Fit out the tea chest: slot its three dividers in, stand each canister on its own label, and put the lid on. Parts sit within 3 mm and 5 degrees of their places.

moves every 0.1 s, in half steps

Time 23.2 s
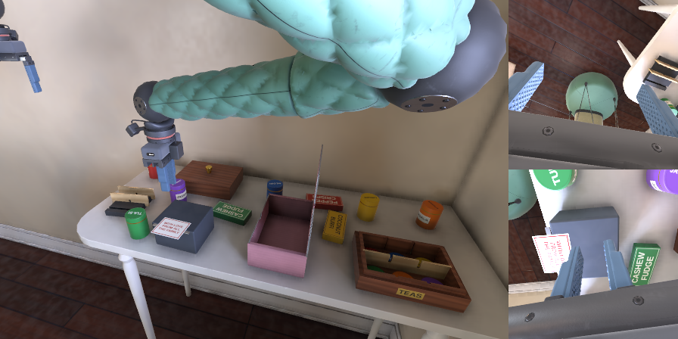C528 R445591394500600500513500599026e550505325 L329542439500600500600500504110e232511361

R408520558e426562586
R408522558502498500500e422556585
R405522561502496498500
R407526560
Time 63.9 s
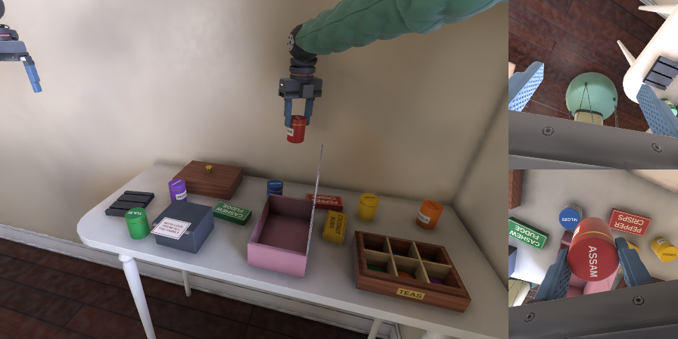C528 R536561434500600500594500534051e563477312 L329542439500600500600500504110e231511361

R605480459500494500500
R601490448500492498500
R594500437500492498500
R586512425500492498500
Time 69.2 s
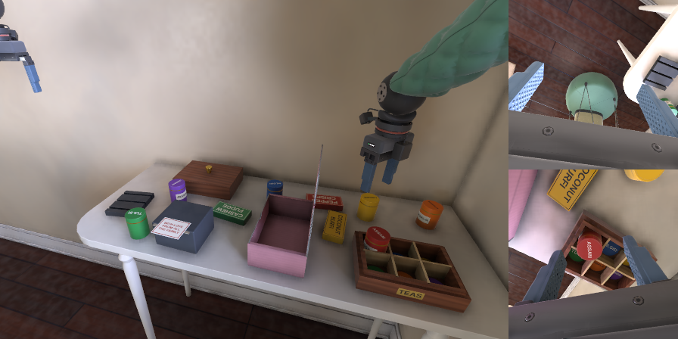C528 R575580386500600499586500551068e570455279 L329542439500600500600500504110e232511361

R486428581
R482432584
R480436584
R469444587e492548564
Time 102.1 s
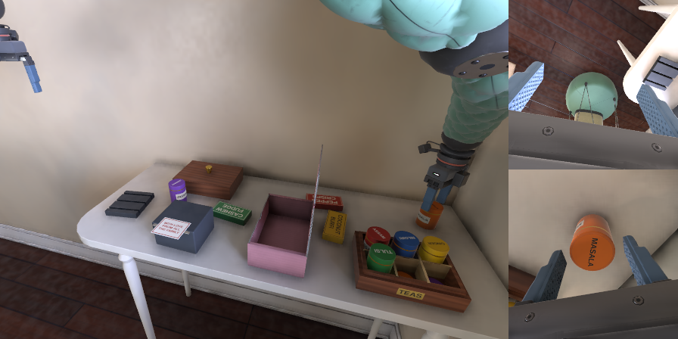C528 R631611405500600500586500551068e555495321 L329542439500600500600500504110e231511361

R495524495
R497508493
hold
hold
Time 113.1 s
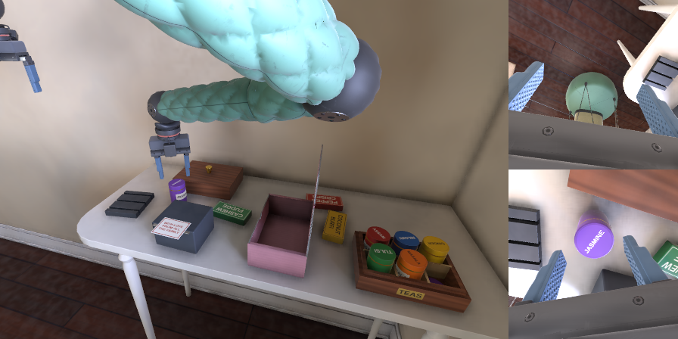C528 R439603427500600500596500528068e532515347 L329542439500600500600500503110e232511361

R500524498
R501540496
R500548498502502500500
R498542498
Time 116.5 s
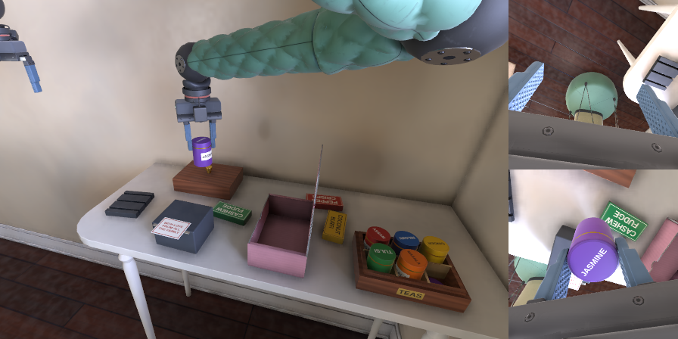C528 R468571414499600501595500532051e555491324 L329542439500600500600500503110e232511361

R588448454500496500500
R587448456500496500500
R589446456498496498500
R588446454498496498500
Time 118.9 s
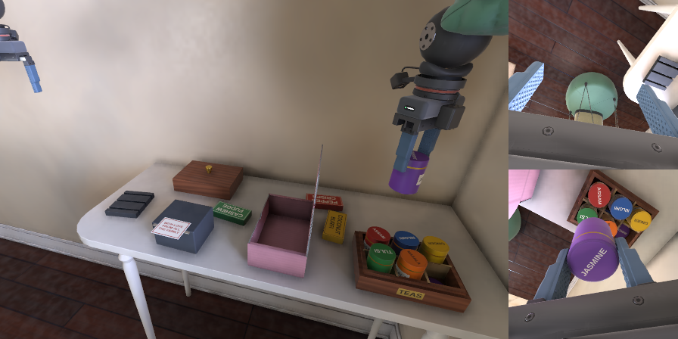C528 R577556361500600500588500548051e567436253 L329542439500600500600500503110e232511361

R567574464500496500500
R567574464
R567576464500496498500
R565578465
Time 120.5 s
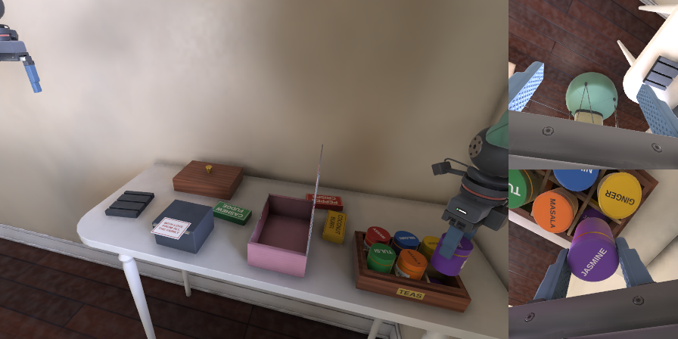C528 R604596348500600500586500551051e570449268 L329542439500600500600500504110e232511361

R497558497
R498554498
R496546499
R498532498
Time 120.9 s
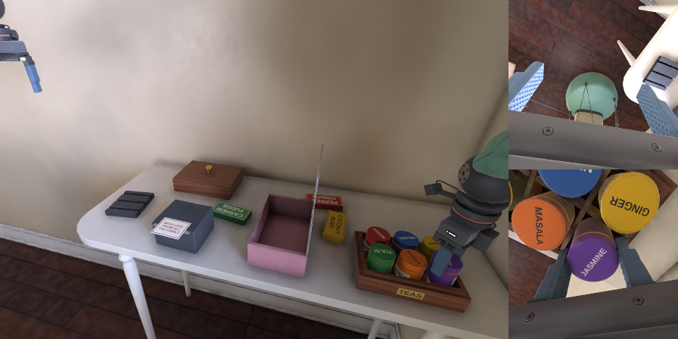C528 R604610349500600501586500552051e570456275 L329542439500600500600500503110e231511361

R498514498
hold
R498498498
hold
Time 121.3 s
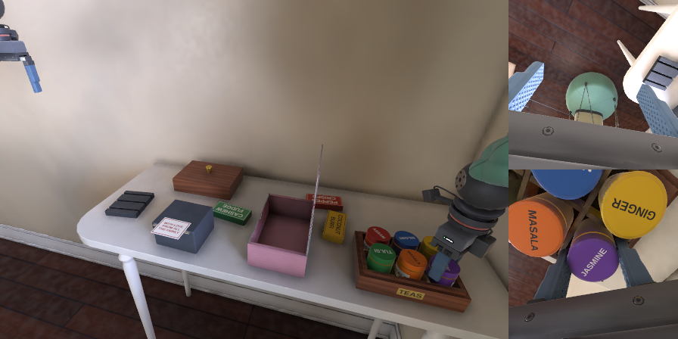C528 R604612348500600501586500552051e570457276 L329542439500600500600500504110e231511361

R498498498500500500517
hold
hold
hold
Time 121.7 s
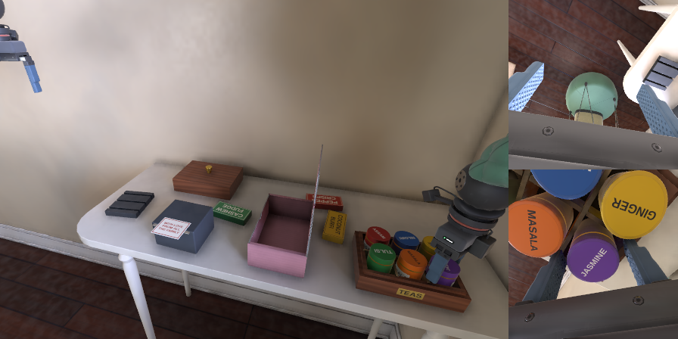C528 R604613348500600501586500552068e570458276 L329542439500600500600500504110e232511361

hold
R497494497
R497490497
R498476498
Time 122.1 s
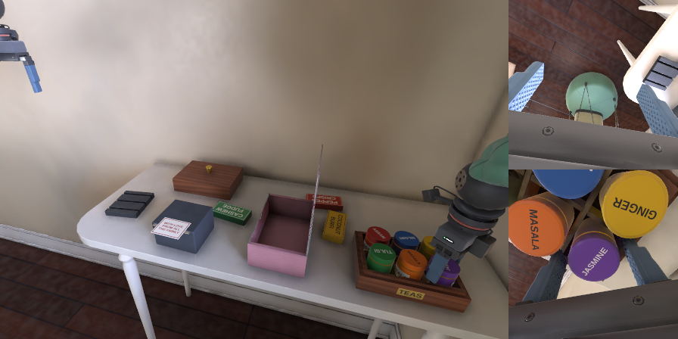C528 R603612348500600501586500552068e570457276 L329542439500600500600500503110e231511361

R498456502
R490434516
R478420534
R467422556
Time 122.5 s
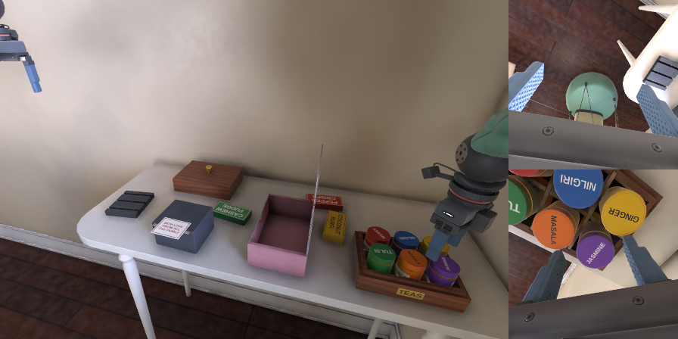C528 R601599353500600501586500552068e570451271 L329542439500600500600500504110e231511361

R459436575
R450446589
R449452591
R449456591
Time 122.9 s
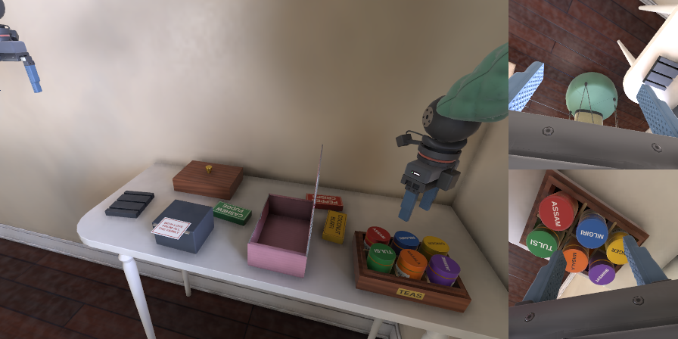C528 R591588371500600501586500552068e570452273 L329542439500600500600500503110e232511361

R449456593
R449456591
R447458591500500500500
R447458591
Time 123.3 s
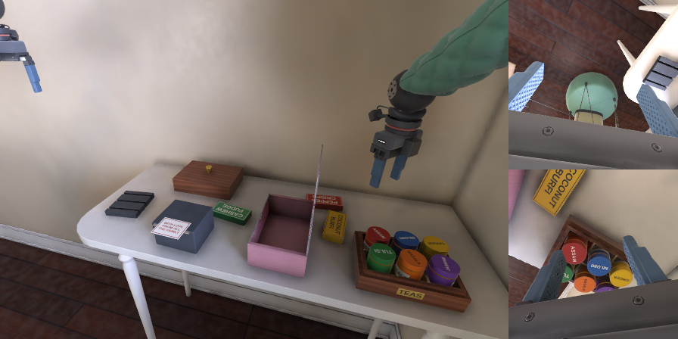C528 R582581388500600501586500552068e570458281 L329542439500600500600500503110e231511361

R449458591
R449458593
R449460591e490538576
R445460590
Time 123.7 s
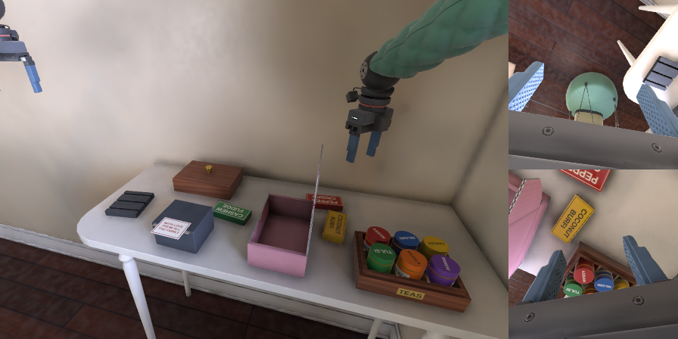C528 R572574407500600500586500552068e569465291 L329542439500600500600500503110e231511361

R440456597
R431466591
R428478578
R417486572
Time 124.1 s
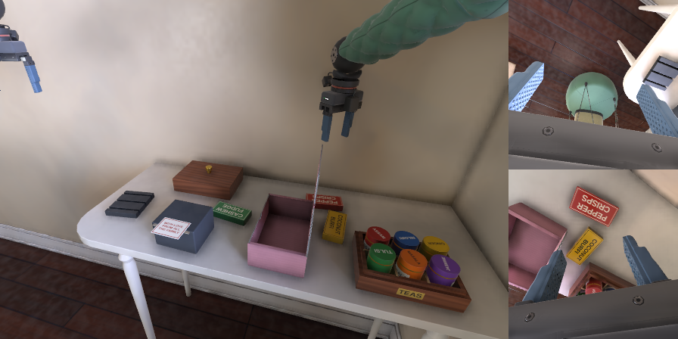C528 R557567428500600500586500552068e566470305 L329542439500600500600500503110e231511361

R408494566
R400506554
R396516543
R395524530e471530567
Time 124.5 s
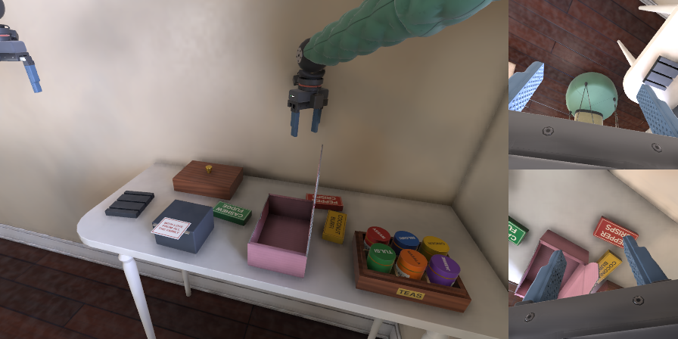C528 R539569438500600500586500552068e561476317 L329542439500600500600500503110e231511361

R397530523
R393532520
R392536517
R392534517
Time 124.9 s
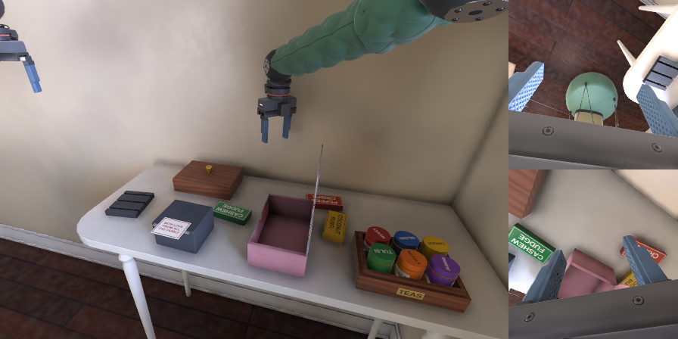C528 R515577443500600500586500552068e556482327 L329542439500600500600500504110e231511361

R396532518
R391534519e454540568
R396534518e452536569
R396534518
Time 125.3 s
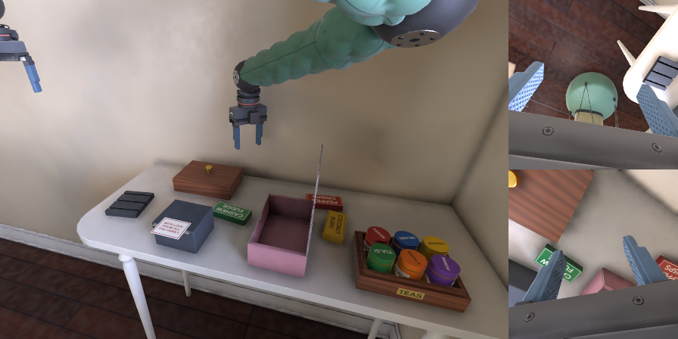C528 R496584447500600500586500552068e549488338 L329542439500600500600500504110e231511361

R398534519
R394536518
R396538516
R400540515e437540564
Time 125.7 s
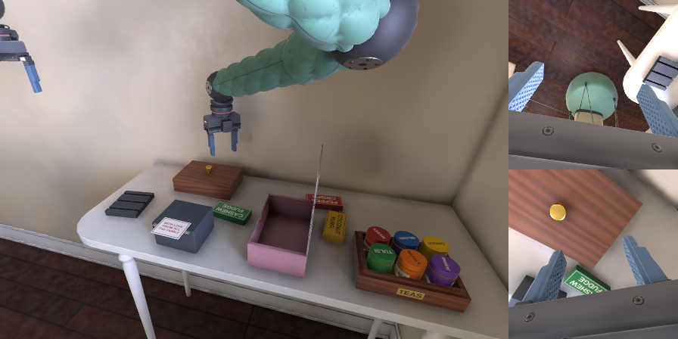C528 R473594451500600500586500552068e540496348 L329542439500600500600500503110e232511361

R411540515
R436534513
R462528504
R484514500
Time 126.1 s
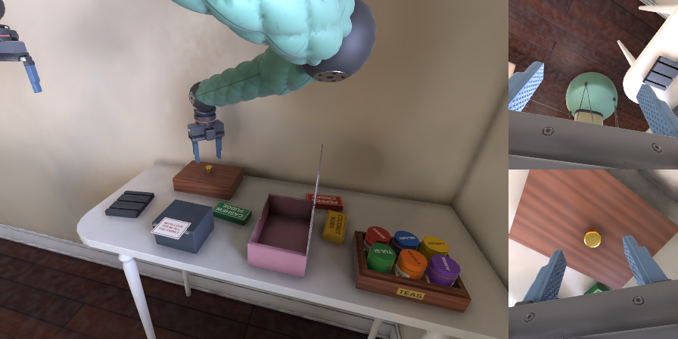C528 R461601454500600500586500552068e531502356 L329542439500600500600500503110e232511361

hold
hold
hold
R498508498500502500478
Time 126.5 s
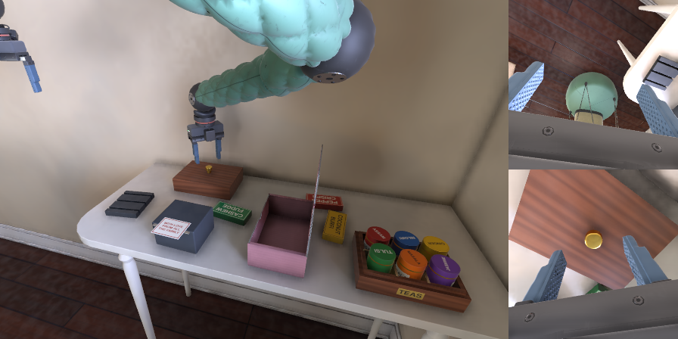C528 R461601454500600500586500552068e531502356 L329542439500600500600500503110e232511361

R498522498
R498538498
R498544498
R500538498
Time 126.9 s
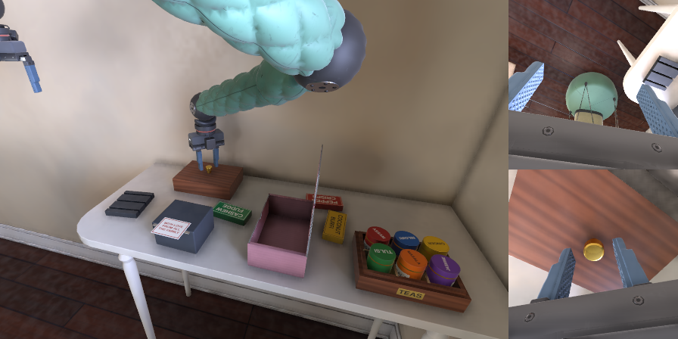C528 R461610454500600500586500551046e529506357 L329542439500600500600500504110e232511361

R500526498
R498510498
hold
R498496498
hold
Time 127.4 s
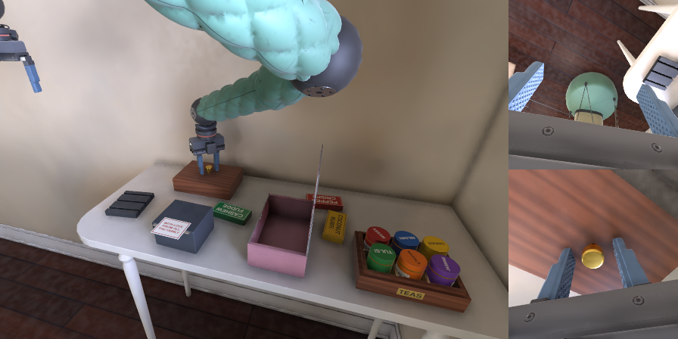C528 R461613454500600500586500551046e528508357 L329542439500600500600500503110e232511361

R498496498500500498467
R498496500
hold
hold
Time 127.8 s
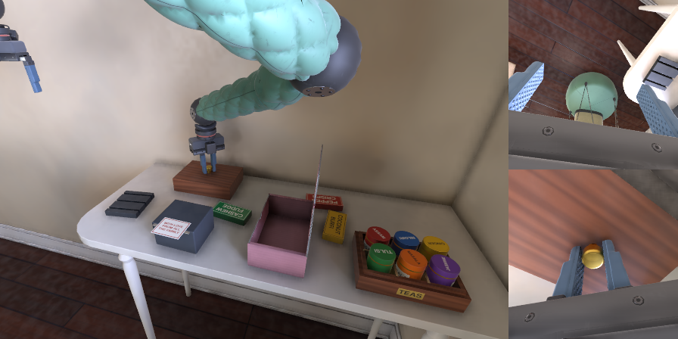C528 R461613454500600500586500551023e527508357 L329542439500600500600500503110e232511361

R498494498
R498476498
R500452498e500484510
R505418497e511468506
R508396490e518460502
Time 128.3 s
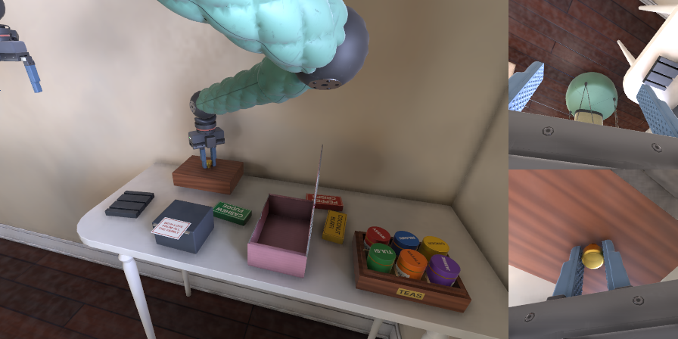C528 R461605454500600500586499551023e530504356 L329542439500600500600500503110e232511361

R518380485e529454490
R527382479e530456486
R538388476e533456479
R547394471e537456471
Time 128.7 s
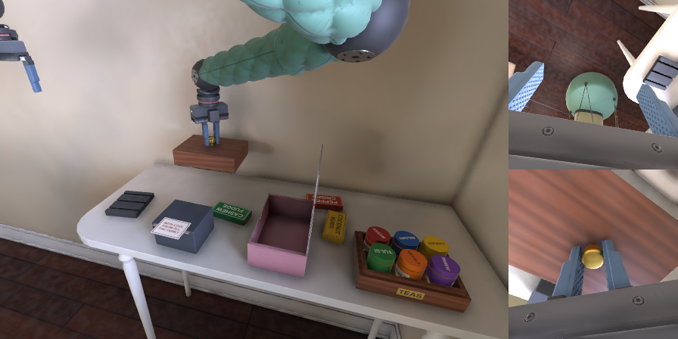C528 R467582450500600501586499551023e539493351 L329542439500600500600500504110e231511361

R559402464e542458460
R568408460e543456454
R575420455
R583426448
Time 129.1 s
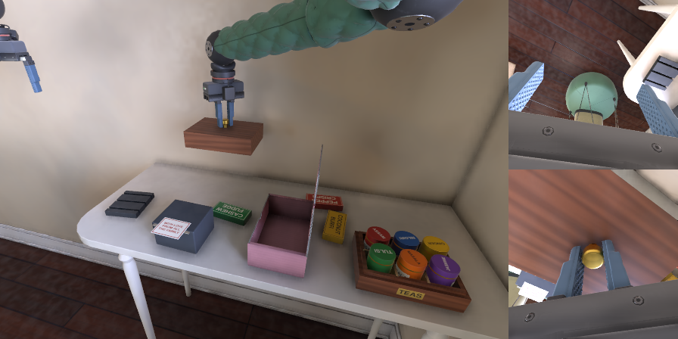C528 R481564443500600501586499551023e550483339 L329542439500600500600500504110e231511361

R587432447
R587436447
R587438447
R587438447
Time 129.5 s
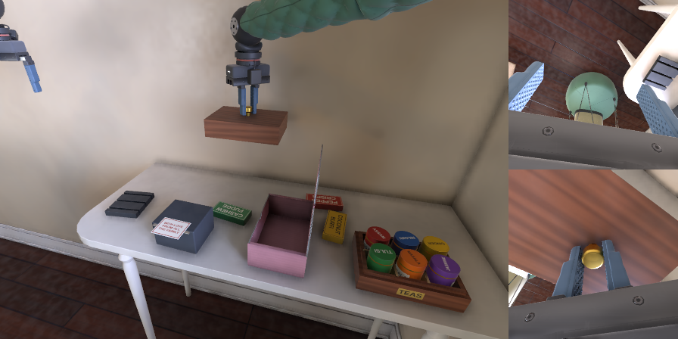C528 R499552432500600501586500551023e560474322 L329542439500600500600500504110e231511361

R587438447
R585438447
R585440447
R587438447
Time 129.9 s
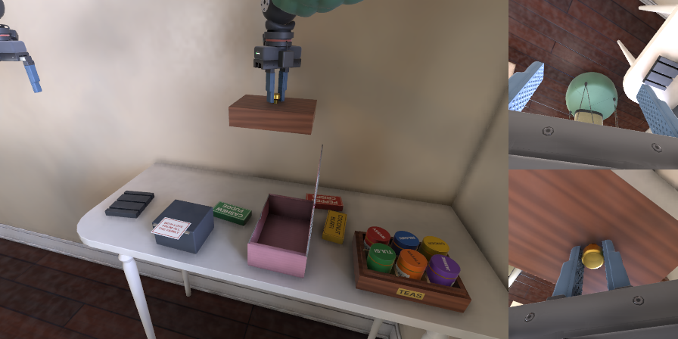C528 R518540422500600501586500551023e566466305 L329542439500600500600500504110e231511361

R587438447
R587438447
R585444447500500500500
R589450442
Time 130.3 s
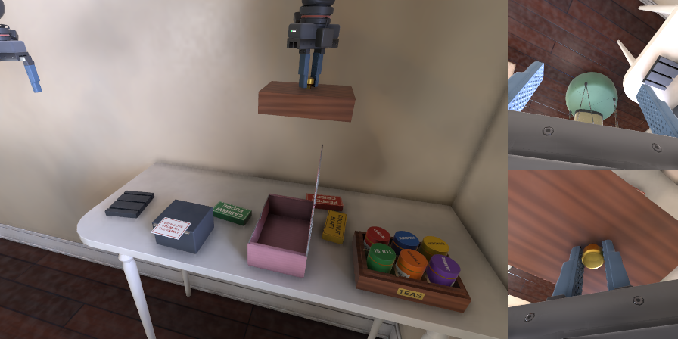C528 R536529411500600500586500551023e569459288 L329542439500600500600500503110e231511361

R589466438
R593482432
R587508429
R581528428e501488449
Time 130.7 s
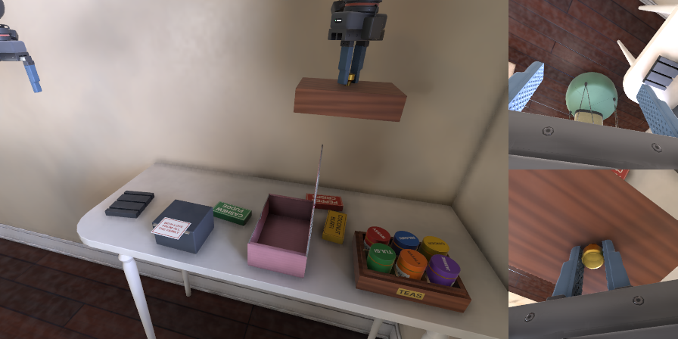C528 R553525400500600501586500551023e570452272 L329542439500600500600500503110e231511361

R571550429
R562566434500502500500
R553576436
R551578437
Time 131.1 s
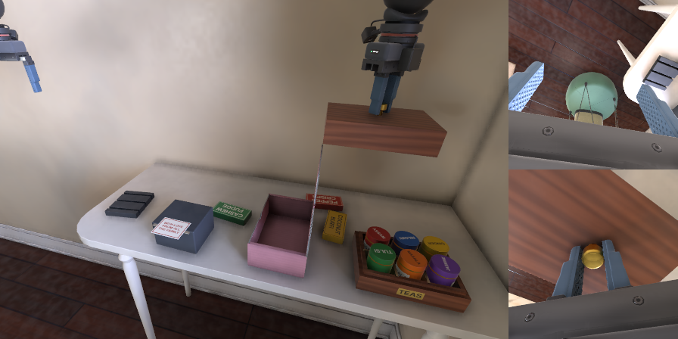C528 R569540385500600500586500550023e570449262 L329542439500600500600500504110e231511361

R549580437
R549580437
R546582438
R545584442e502510511
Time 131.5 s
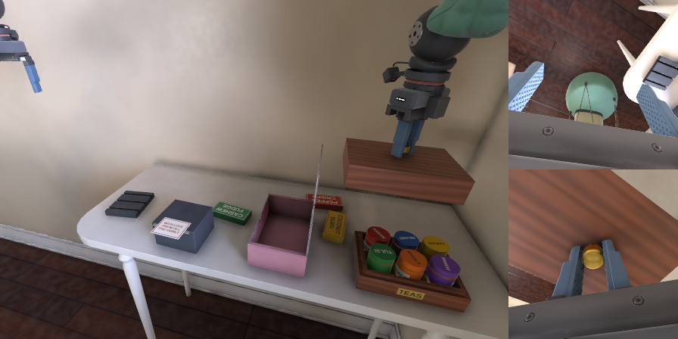C528 R580558372500600500586500550023e569446258 L329542439500600500600500503110e231511361

R543588444e503516515
R540592447e504520521
R532588456
R526588465
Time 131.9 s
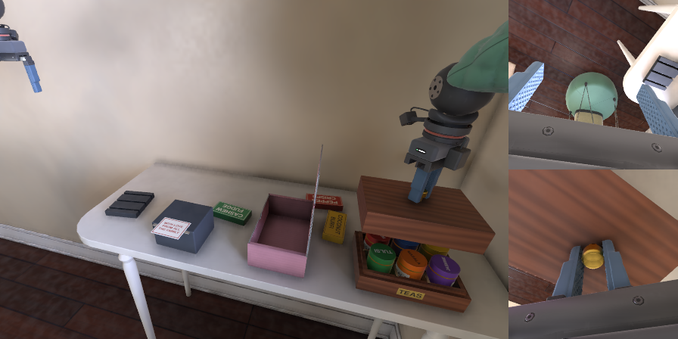C528 R588578362499600500586500550023e569448260 L329542439500600500600500503110e231511361

R515568479
R505548487
R499518496
hold
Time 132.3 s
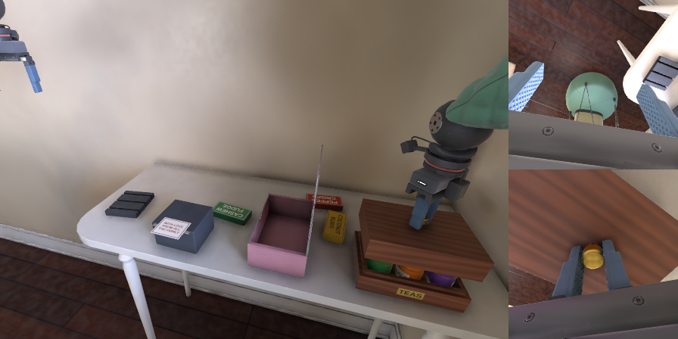C528 R591590360500600500586500550023e570451265 L329542439500600500600500503110e231511361

hold
hold
R498508498
R498524498
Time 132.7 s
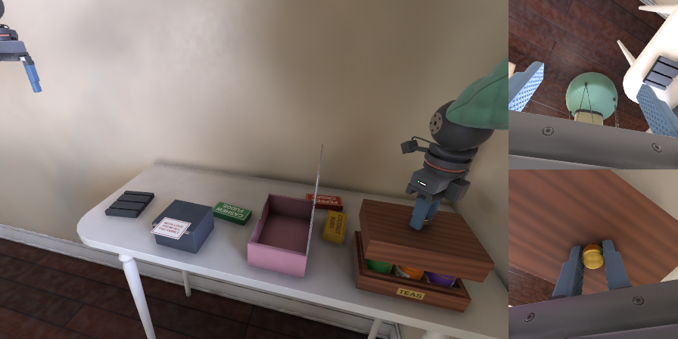C528 R591590359500600500586500550023e570451265 L329542438500600500600500503110e231511361

R498538498
R498542500
R498534500
R497524497
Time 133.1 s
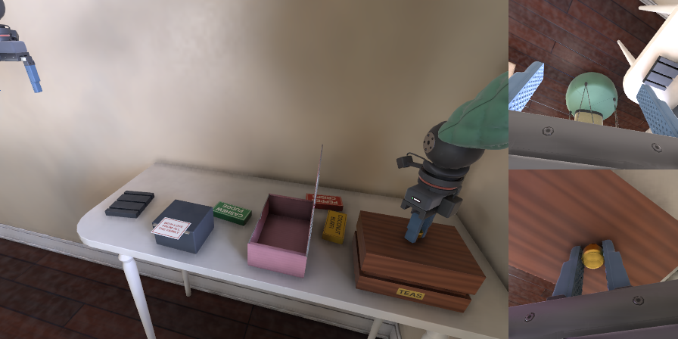C528 R591599360500600500586500550023e570455271 L329542439500600500600500503110e231511361

R497514495
R497510497
R498504500
hold
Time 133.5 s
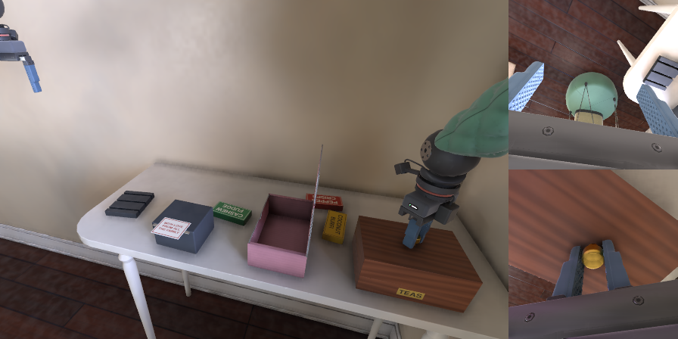C528 R591602359500600500586500550023e570456272 L329542438500600500600500504110e231511361

hold
R498500500500498500523
hold
hold
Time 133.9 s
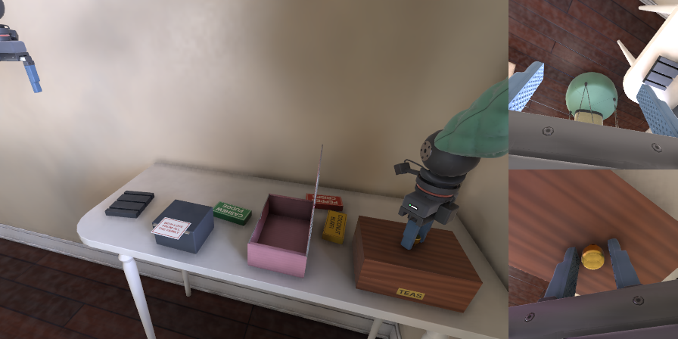C528 R591603359500600500586500551045e570456273 L329542439500600500600500503110e232511361

hold
hold
hold
R497492497
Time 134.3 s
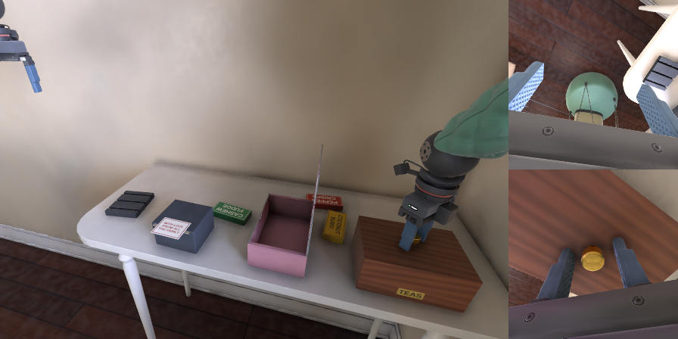C528 R591603359500600500586500551046e570456273 L329542439500600500600500504110e231511361

R498480498
R498462498
R498436498
R498418498
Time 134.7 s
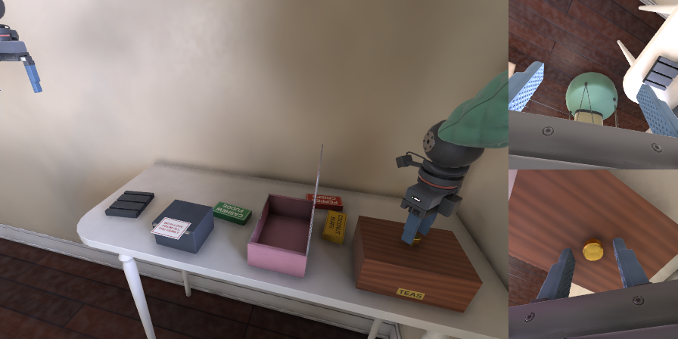C528 R591596359500600500586500551046e570453269 L329542439500600500600500503110e231511361

R498408498e498482463
R499410496
R498428498
R498454500
